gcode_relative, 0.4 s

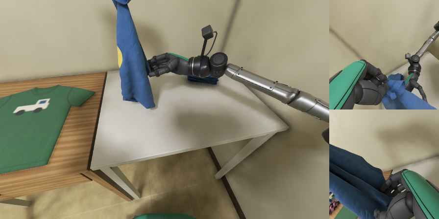R 585 50 178, -31 92 -25, 95 31 -1, 40, tips 15 19 124, 21 74 125, 4 74 125, -12 75 122, -28 77 109. L 573 113 401, 10 -32 -94, -30 89 -34, 0, tips 18 -54 119, 22 -64 127, 4 -53 124, -12 -50 122, -28 -52 109. Base. Head 0 34. Camera 185 0 406, 68 0 -74, 0 -100 0

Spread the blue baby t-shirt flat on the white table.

T1 G91 G1 X-0.8 Y3.8 Z-0.8 A0.0 B0.0 C0.0 S40.1
